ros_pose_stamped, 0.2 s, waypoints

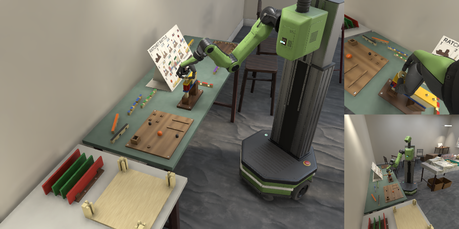R 574 -291 166, 20 18 -96, 65 -76 -1, 13, tips 18 26 106, 17 65 108, 6 44 68, -10 41 60. Base. Camera 1486 991 1131, -42 -67 -61, -83 56 -5
pose: {position: {x: 0.5737, y: -0.2906, z: 0.1659}, orientation: {x: -0.930, y: -0.342, z: -0.123, w: 0.050}}
gripper: {position: 0.0129}
thumb: {thumb_x: 0.0177, thumb_y: 0.0264, thumb_z: 0.1062}
index: {index_x: 0.0175, index_y: 0.0652, index_z: 0.1076}
middle: {middle_x: 0.0064, middle_y: 0.0436, middle_z: 0.0679}
ring: {ring_x: -0.0100, ring_y: 0.0415, ring_z: 0.0600}
base: {forward: 0.0000, left: 0.0000, turn_left: 0.000}

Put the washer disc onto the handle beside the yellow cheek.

pose: {position: {x: 0.5724, y: -0.2909, z: 0.1559}, orientation: {x: -0.931, y: -0.340, z: -0.125, w: 0.050}}
gripper: {position: 0.0103}
thumb: {thumb_x: 0.0175, thumb_y: 0.0278, thumb_z: 0.1052}
index: {index_x: 0.0178, index_y: 0.0620, index_z: 0.1063}
middle: {middle_x: 0.0063, middle_y: 0.0436, middle_z: 0.0678}
ring: {ring_x: -0.0100, ring_y: 0.0413, ring_z: 0.0594}
